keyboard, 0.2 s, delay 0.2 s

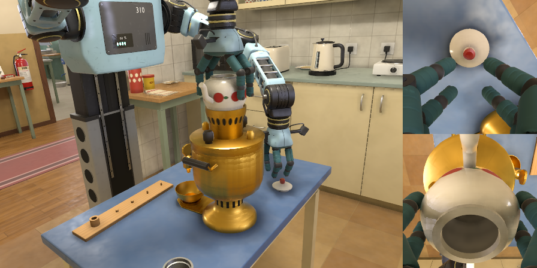R 45 137 696, 0 100 1, -78 0 63, 95, tips 19 -55 131, 19 56 131, -19 56 131, -19 -56 132. L 200 408 825, 0 100 0, 19 0 -98, 28, tips 19 22 131, 19 -23 131, -19 -22 131, -19 22 131. Base. Camera 476, -2 33 95, 100 6 0

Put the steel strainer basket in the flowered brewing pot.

R> r4 z13 thumb 0 1 0 index 0 -1 0 middle 0 -1 0 ring 0 2 0
